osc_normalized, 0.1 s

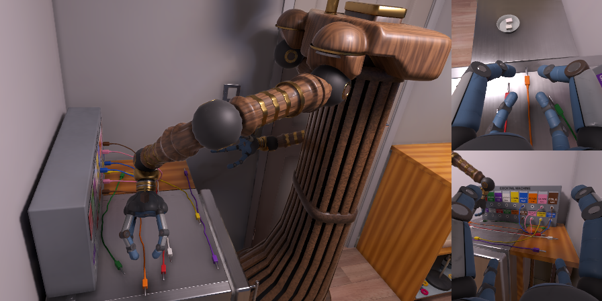R 318 -180 154, 88 45 17, 44 -59 -68, 195, tips 0 -110 179, 109 0 179, 0 109 179, -109 0 179. L 597 457 95, -8 72 -69, 65 57 51, 62, tips 0 41 179, 40 0 179, 0 -41 179, -40 0 179. Base. Camera 485 1170 810, -11 -88 -45, -99 7 10

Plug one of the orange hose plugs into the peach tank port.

[0.000, 0.000, 0.000, 0.000, 0.000, 0.000, -1.00, 0.000, 0.000, 0.000, 0.000, 0.000, 0.000, 0.000, 0.000, 0.000, 0.000, 0.000, 0.000, -0.003, 0.019, -0.016, 0.001, 0.005, 0.021, 0.37, 0.000, 0.000, 0.000, 0.000, 0.000, 0.000, 0.000, 0.000, 0.000, 0.000, 0.000, 0.000, 0.000, 0.000, 0.000]
